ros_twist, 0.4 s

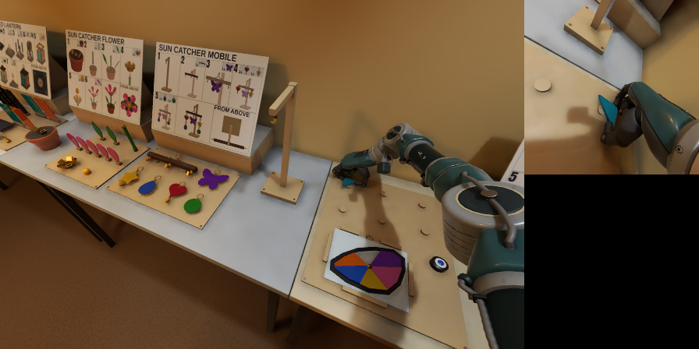R 714 -37 -3, 1 -10 -99, 19 98 -10, 20, tips 17 22 106, 17 70 107, 7 44 72, -10 41 63, -21 40 57. Base. Camera 130 31 538, 65 28 -70, 40 -92 0

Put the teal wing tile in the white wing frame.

twist: {linear: {x: -0.024, y: -0.006, z: 0.052}, angular: {x: 0.00, y: -0.05, z: 0.28}}
gripper: {position: 0.016}
thumb: {thumb_x: 0.000, thumb_y: 0.002, thumb_z: -0.001}
index: {index_x: 0.000, index_y: -0.003, index_z: 0.000}
middle: {middle_x: 0.000, middle_y: 0.000, middle_z: -0.011}
ring: {ring_x: 0.000, ring_y: 0.000, ring_z: -0.006}
little: {little_x: 0.000, little_y: 0.001, little_z: -0.007}
cmd_vel: {linear: {x: 0.000, y: 0.000}, angular: {z: 0.000}}
